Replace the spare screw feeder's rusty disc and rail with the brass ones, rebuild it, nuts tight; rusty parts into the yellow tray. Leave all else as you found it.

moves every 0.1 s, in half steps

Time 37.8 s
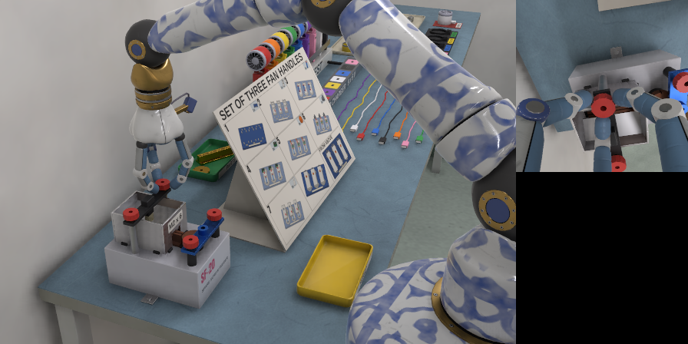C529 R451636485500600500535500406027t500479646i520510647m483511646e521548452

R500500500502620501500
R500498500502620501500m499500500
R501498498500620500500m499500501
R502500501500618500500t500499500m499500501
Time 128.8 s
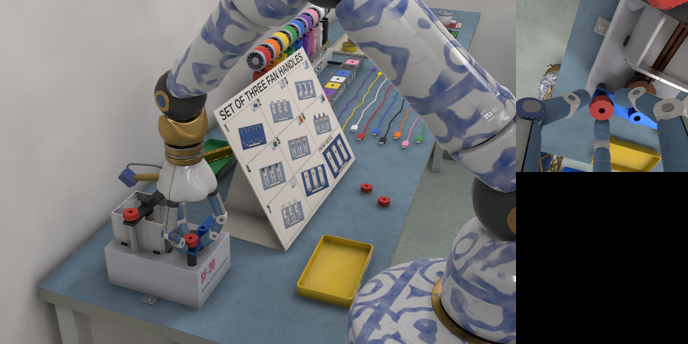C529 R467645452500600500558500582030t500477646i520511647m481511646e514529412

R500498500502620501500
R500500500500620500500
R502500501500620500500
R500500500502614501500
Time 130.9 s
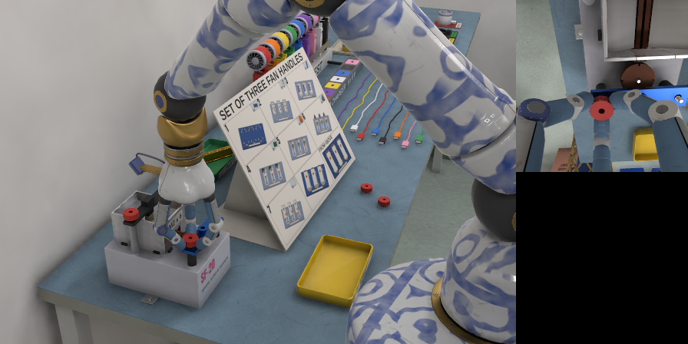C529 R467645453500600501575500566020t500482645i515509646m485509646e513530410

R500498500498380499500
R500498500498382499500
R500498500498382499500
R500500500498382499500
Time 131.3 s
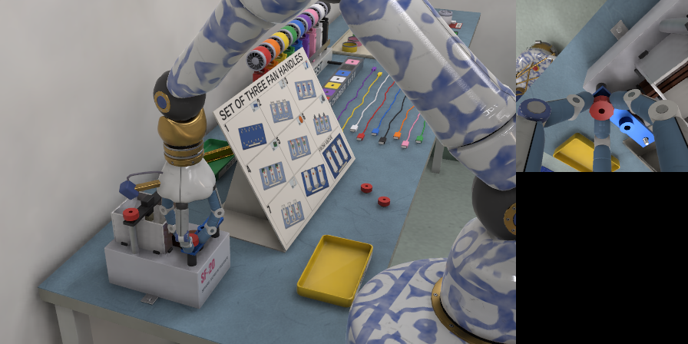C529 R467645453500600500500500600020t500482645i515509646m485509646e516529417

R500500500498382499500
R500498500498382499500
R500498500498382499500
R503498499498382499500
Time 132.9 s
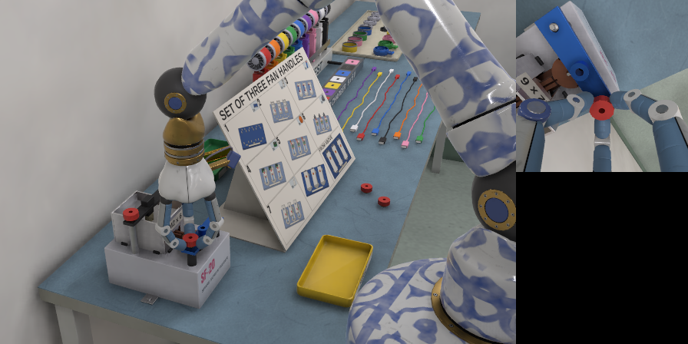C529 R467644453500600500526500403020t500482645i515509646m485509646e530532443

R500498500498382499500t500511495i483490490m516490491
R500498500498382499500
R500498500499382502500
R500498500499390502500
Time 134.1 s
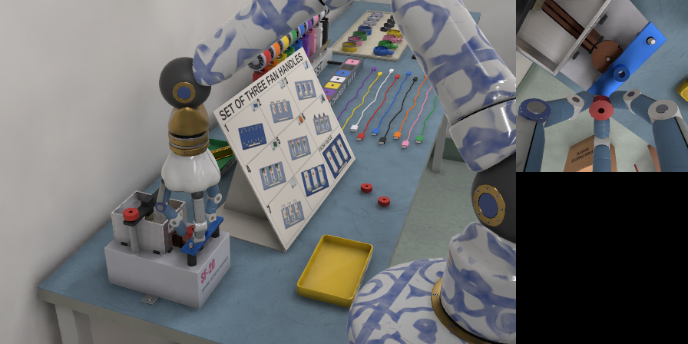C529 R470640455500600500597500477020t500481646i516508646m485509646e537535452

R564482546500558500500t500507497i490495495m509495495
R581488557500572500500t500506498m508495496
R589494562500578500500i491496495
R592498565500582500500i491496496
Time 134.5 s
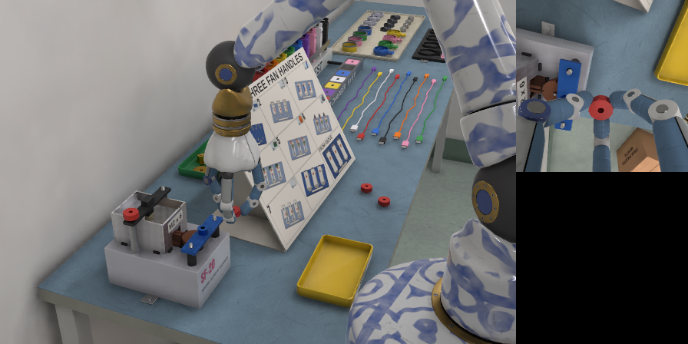C529 R487638467500600500573501431021t500480646i516508646m484508646e548527449

R594498566500582500500t500506497i492496496m507496496
R594498566498582499500i492496497m507496497
R594500566499582497500
R592500565501582498500
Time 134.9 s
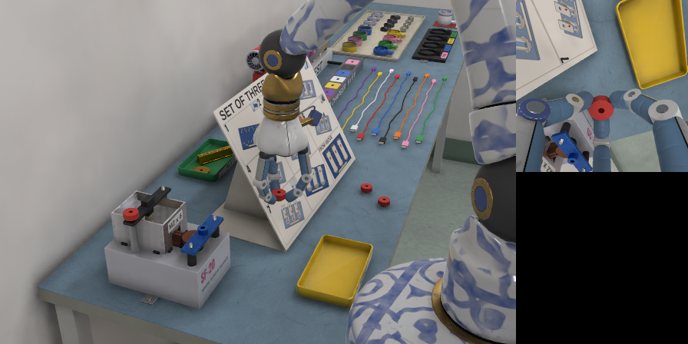C529 R506638480500600500521500402021t500481646i516509646m484509646e557523447

R592500565501582498500
R595498565501580498500t500505498
R594500566501580498500
R592500565501582498500
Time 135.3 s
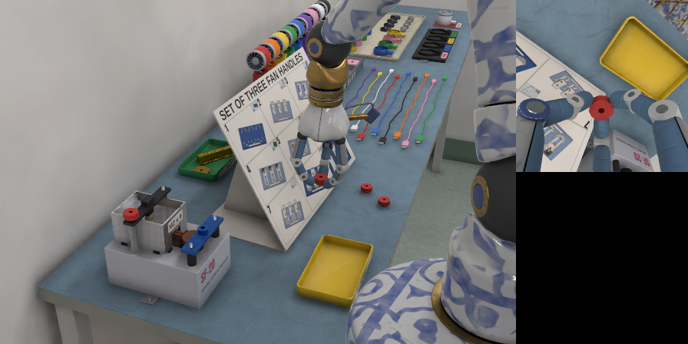C529 R526638494500600500463500407021t500481646i516509647m484509646e563522447

R593500564500582500500
R588502561500576500500
R582506555501570498500
R569516549501564498500
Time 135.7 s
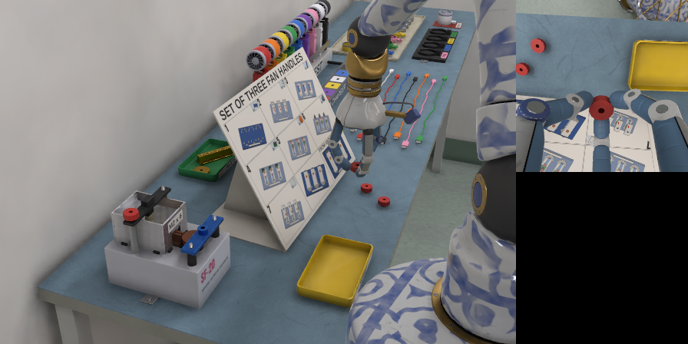C529 R543639506500600500420500440021t500481646i516509647m484509646e568524450

R560526541501558498500
R550538534501552498500
R539548528501550498500
R530562521500552500500
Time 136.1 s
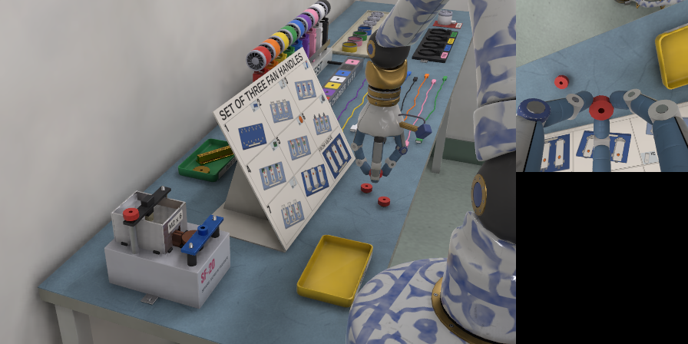C529 R553648513500600500403500475021t500481646i516509647m484509646e569529456

R522572514500556500500
R513582509503562499500
R507586504503564499500
R503576499501556498500
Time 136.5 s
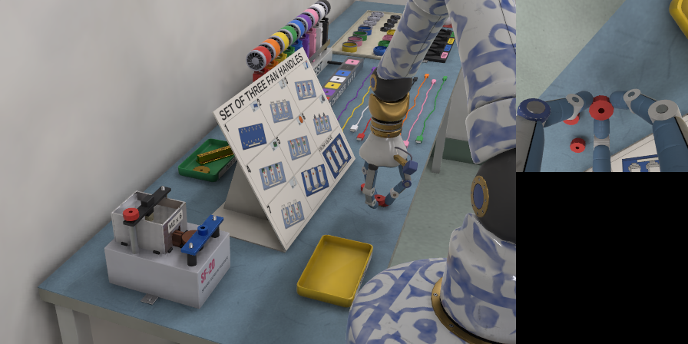C529 R555665515500600500402500519021t500481646i516509647m484509646e566539464

R501560498500544500500
R498542499500526500500
R500526500
hold
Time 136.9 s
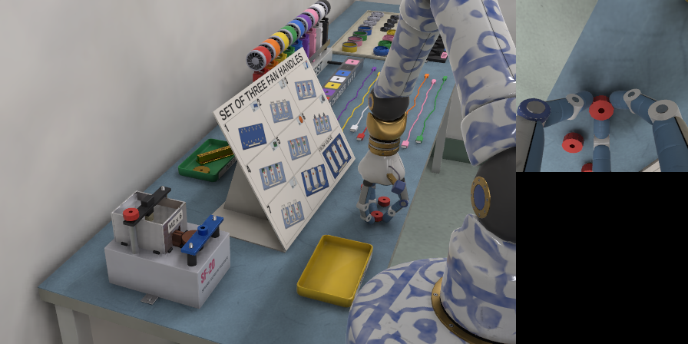C529 R555673515500600499406500534021t500481646i516509647m484509646e563545468

R501502498
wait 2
Rt500504498i494497497m505497497
Rt500501499i498499499m502499499
Rt500499500i501500500m499500500
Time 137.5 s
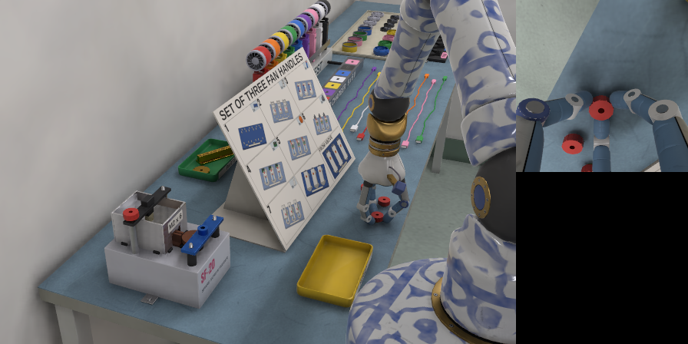C529 R555673515500600500406500534022t500480646i516509647m483509646e563545468

R500496500t500499500i501501500m499501500
R500484500t500498500i502501500m498501500
R500468500500504500500t500498500i502501500m498501500
R500448500500518500500t500498500i502501500m498501500
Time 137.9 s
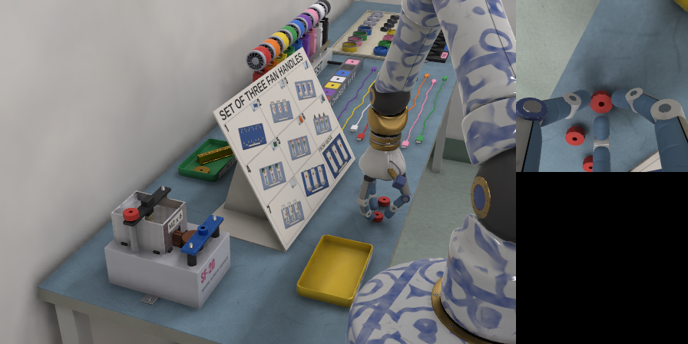C529 R555669515500600500407500536027t500478646i518510647m481510646e563543467

R499430502501536498500i503502500m498502500
R499408502501552498500i503502500m498502500
R500394500500564500500t500499501
R496394498500566500500
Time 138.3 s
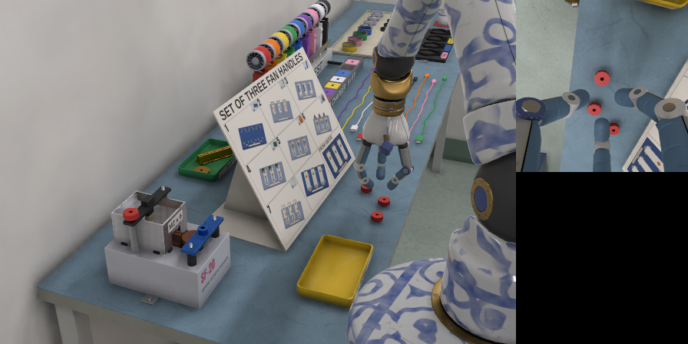C529 R555649515500600500428500569032t500476646i521512647m479512646e561532458

R488402496500562500500
R475414491500556500500
R466426484500552500500
R451442476500550500500
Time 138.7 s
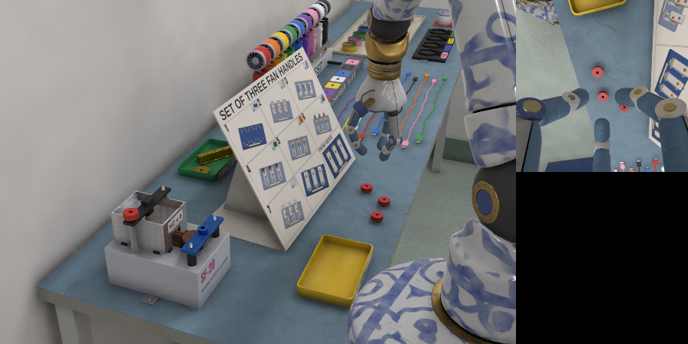C529 R550632512500600501460499592033t500476647i521512647m479512646e557524447

R438454471500550500500
R423470466500554500500
R413484460500560500500
R402494454500566500500
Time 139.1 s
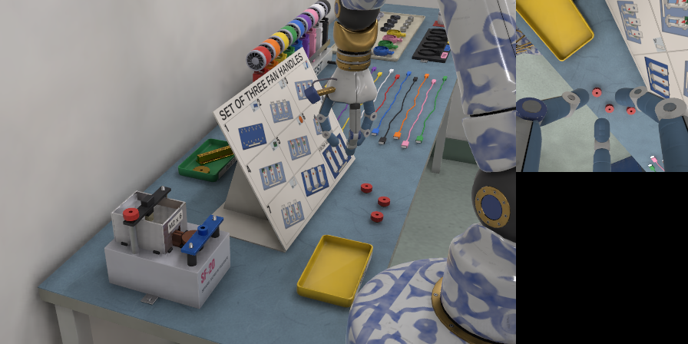C529 R533627505500600501500499600033t500476647i521512647m479512646e549520439

R397498451500568500500
R395500450500570500500
R395500450499570502500
R395500450501572503500
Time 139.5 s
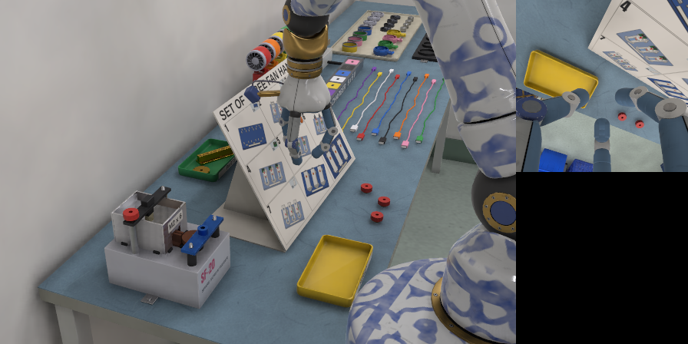C529 R514627495500600500542500591033t500476647i521512647m479512646e539520432

R395500450502572501500
R395500450502570501500
R395500450502570501500
R395500450501572503500
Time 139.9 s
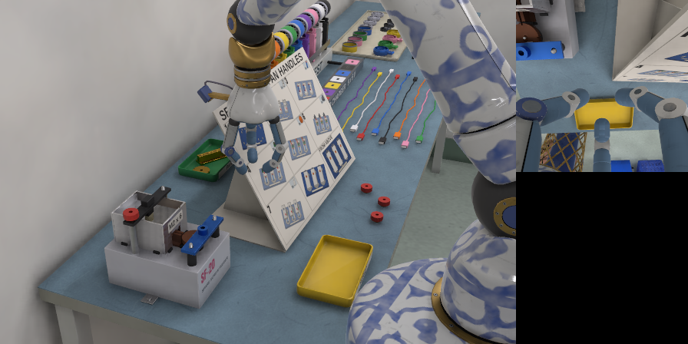C529 R490627483500600500585499553033t500476647i521512647m479512646e528523425

R395500450501572503500
R395500450499570502500
R395500450502570501500
R395500450502570501500
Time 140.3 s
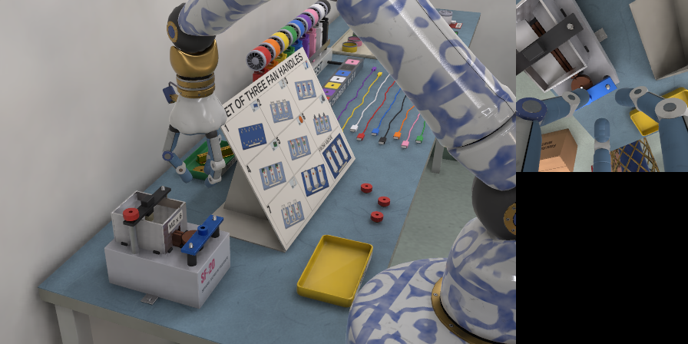C529 R468627473501600500600499505033t500476647i521512647m479512646e517529418

R396502449502570501500
R397506451501570503500
R402512454501568503500
R422522463501558503500
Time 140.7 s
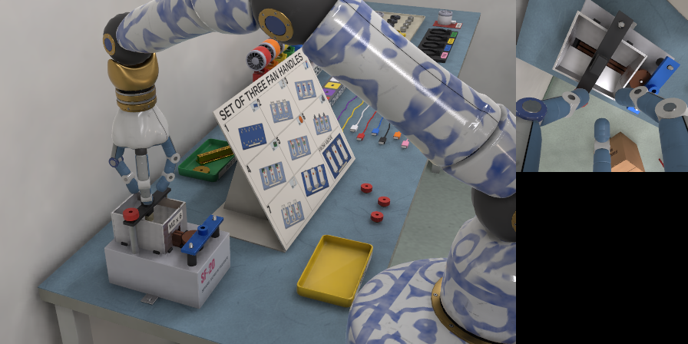C529 R447628463501600500591500458033t500476647i521512647m479512646e505539412

R448530474499544502500
R474522489499524502500
hold
R500498500502502501500
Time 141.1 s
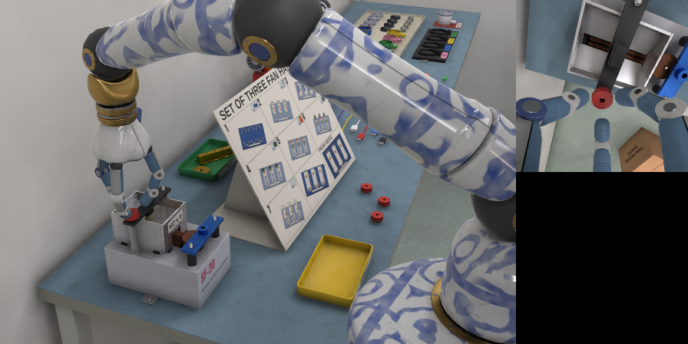C529 R442632460500600500583500444033t500476647i521512647m479512646e501545411

hold
R500500500500500500500
hold
R501508498
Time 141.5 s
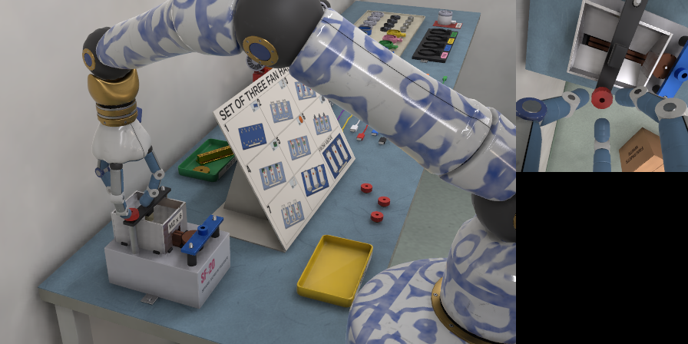C529 R442632460500600500583500444033t500476647i521512647m479512646e501545411

R501518498
R501524498
R500524500
hold
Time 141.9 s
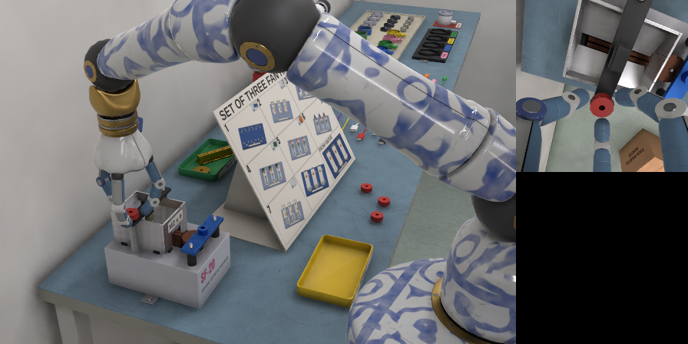C529 R442637460500600500583500444033t500476647i521512647m479512646e500546411

R500506500
hold
hold
Rt500504500i497499500m502499501
R502498501t500506500i495497500m504498501
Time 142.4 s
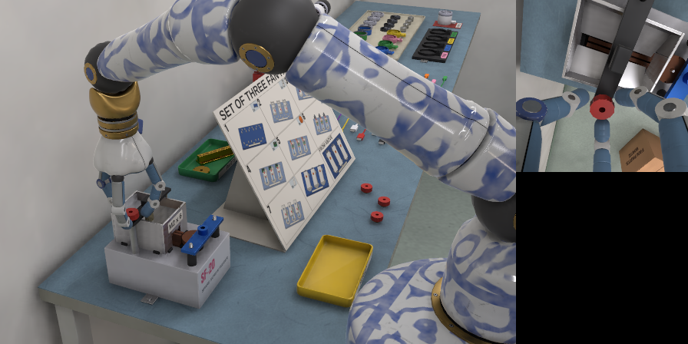C529 R442637460500600500583500444032t500477647i521512647m479512646e499547411

Rm504498500
R500498500500498500500t500506500i495497500m505497500
R500500500t500500499i495497500m505497500
R500500500500492500500t500500499i499500500m505497500
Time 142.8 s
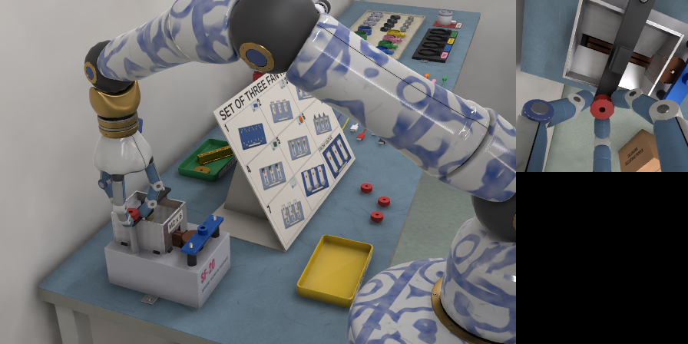C529 R442637460500600500583500445023t500481648i517510648m484510647e500546411

R500500500500452500500t500506498i495497498m504498498
R500500500498408499500t500513495i488493493m511494493
R502500501498386499500t500518493i481487489m517491490
R502500501498380499500t500519491i479484486m521490487
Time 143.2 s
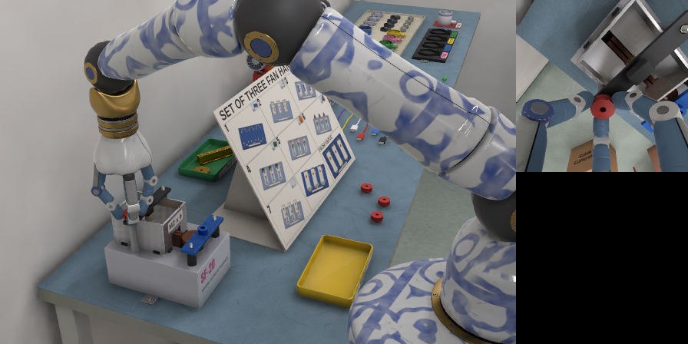C529 R442637460500600500600500495020t500482647i515512647m485507646e501545414

R502500501498378499500
R501498503498378499500i481483487
R501498503498380499500m520492488
R499498502498380499500
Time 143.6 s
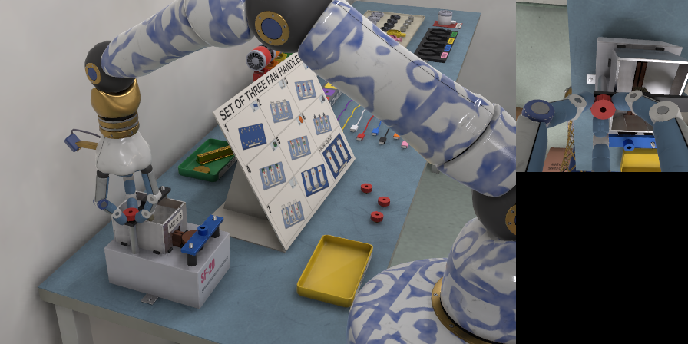C529 R442637460500600500568500573019t500483647i515512647m485507646e504543419

R499498502498378499500
R499498502500378500500i481482487m521493488
R500498500499378502500
R499498502498378499500
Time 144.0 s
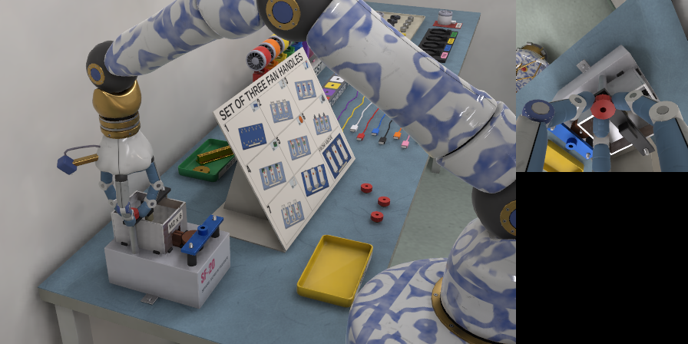C529 R443637460500600500487499599019t500483647i515511647m485508646e507541424

R497498501498380499500i481481486
R498498499498380499500
R498498499498378499500
R498500499498378499500
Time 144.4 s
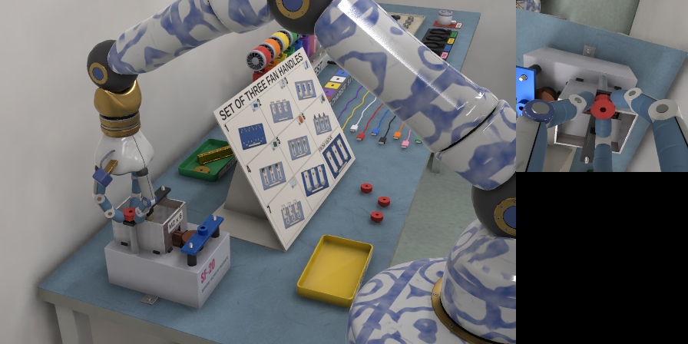C529 R442637461500600500416500554020t500483647i517508647m487510646e510541430

R499498497498378499500
R499498497500378500500i479486487m518489489
R502498496500380500500
R502498496498380499500
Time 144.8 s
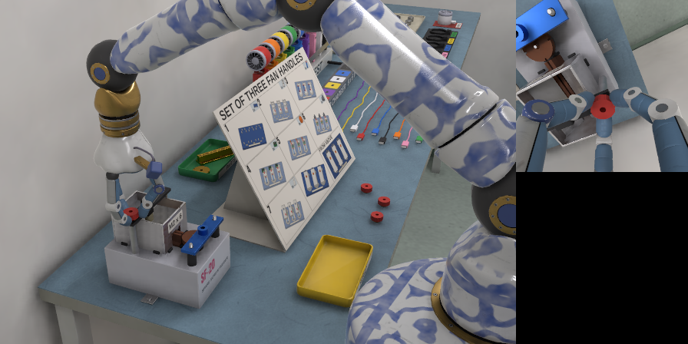C529 R442637461500600500404500471019t500483647i517508647m487510646e512542435

R502498496498378499500t500517492i478486486m518488488
R502498496498378499500
R504498497500378500500
R503498499500378500500
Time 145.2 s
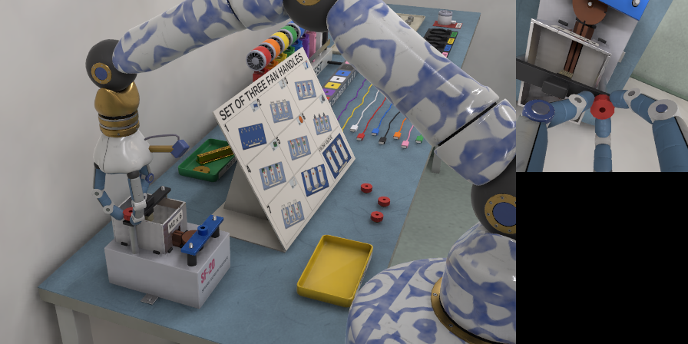C529 R442636461500600500461500408019t500483647i516508647m486510646e515544440

R503498499500378500500
R503498499499380497500
R503498499499380497500i479487487m519488488
R504498500500378500500
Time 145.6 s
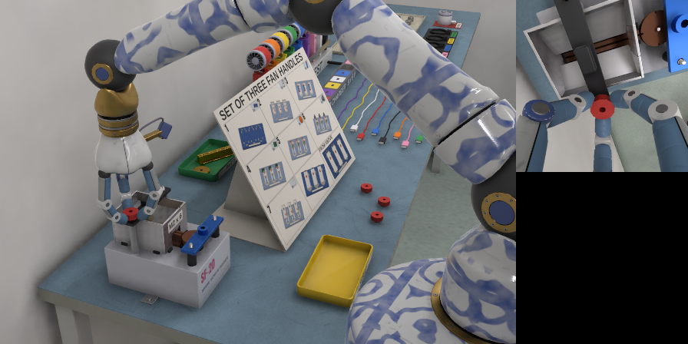C529 R442636461500600500545500411019t500483647i516509647m486509646e517546445

R504498500499378502500
R504498502498388499500
R504498502498428499500
R502498501500472500500
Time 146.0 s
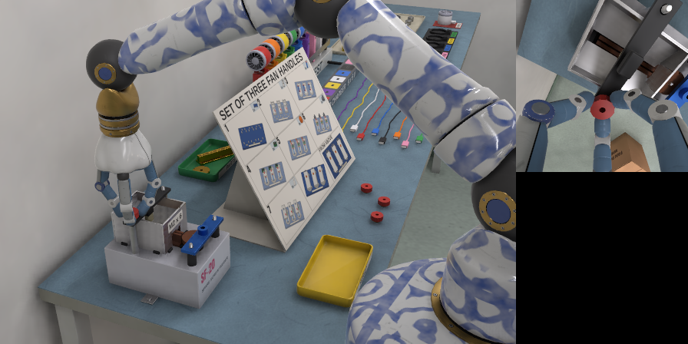C529 R442636461500600500594500465019t500482647i516509647m486509646e519549450

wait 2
Rt500509496i489493494m510494495
Rt500499500i499500500m500499500
Ri501500500m499500500
R502498501500508500500t500499500i501501500m499501500
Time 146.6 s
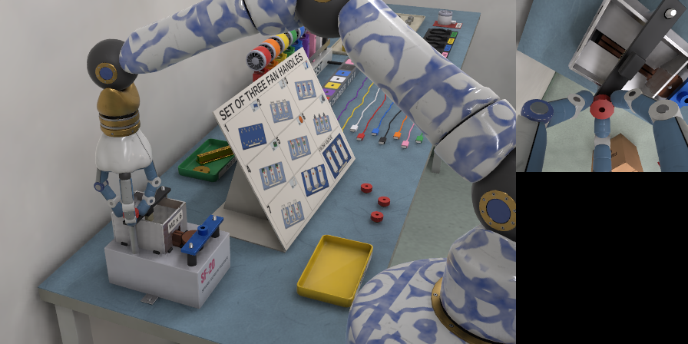C529 R442636461500600500594500467022t500481647i517509647m484509647e519548450

R502500501500548500500t500499499i502501499m499501499
R502500501500590500500t500498499i503501499m499501499
R500500500500614500500t500496499i503502500m497501499e492490482
R498500499500618500500m497501499
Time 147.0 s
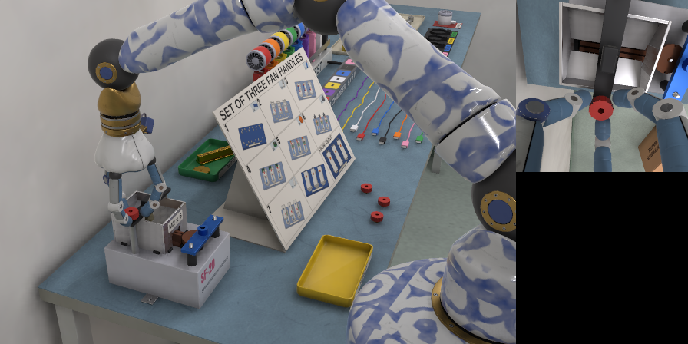C529 R443636461500600500564500423028t500478647i519511646m482511646e518547447

R498500499500618500500m498501500
R501500498500620500500m499500500
R501498498500620500500t500501500
R500498500501620498500
